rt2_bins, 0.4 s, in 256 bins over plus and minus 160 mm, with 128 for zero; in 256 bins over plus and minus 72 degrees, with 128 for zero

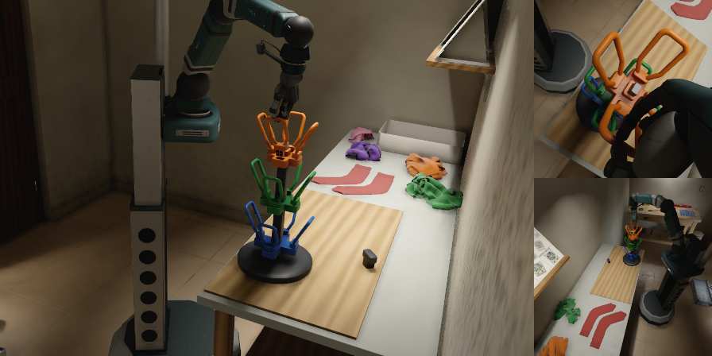R 275 -495 1351, -39 -42 -82, 46 68 -57, 0, tips 18 35 107, 20 54 108, 7 45 63. Base. Camera 64 -1761 1727, 14 91 -39, 99 -13 7

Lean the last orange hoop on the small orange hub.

0 129 130 126 128 128 130 255 128 128 128 128 128 128 128 128 128 128 128 128
